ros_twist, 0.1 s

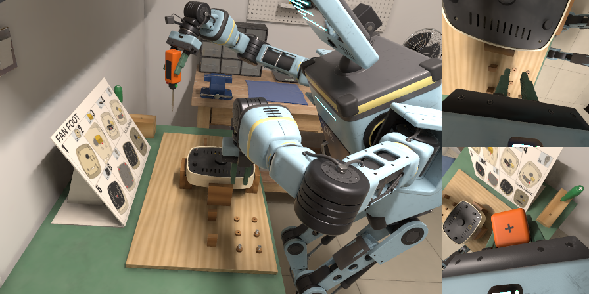R 620 -257 1104, 38 39 -84, 72 -70 0, 42. L 418 136 934, 0 -9 -100, -100 6 0, 23. Base. Camera 572 849 1450, -11 -86 -50, -99 8 9

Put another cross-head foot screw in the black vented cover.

right_twist: {linear: {x: 0.000, y: 0.000, z: 0.000}, angular: {x: 0.00, y: 0.00, z: 0.00}}
right_gripper: {position: 0.032}
left_twist: {linear: {x: -0.093, y: 0.180, z: -0.127}, angular: {x: 0.00, y: 0.00, z: 0.00}}
left_gripper: {position: 0.023}
cmd_vel: {linear: {x: 0.000, y: 0.000}, angular: {z: 0.00}}
